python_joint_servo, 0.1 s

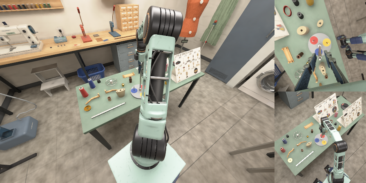R joints 47 33 16 82 -10 67 -106, 471 -327 240, -1 0 -100, -97 23 1, 34. Torso joints 350. Base. Camera -17 87 705, 53 -41 -74, -61 -79 0
arm.servo_j([0.817, 0.568, 0.271, 1.438, -0.166, 1.168, -1.855])
arm.gripper.move(0.034)
torso.move(0.350)
base.move(0.000, 0.000, 0.000)

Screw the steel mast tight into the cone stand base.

arm.servo_j([0.884, 0.577, 0.367, 1.443, -0.218, 1.170, -2.265])
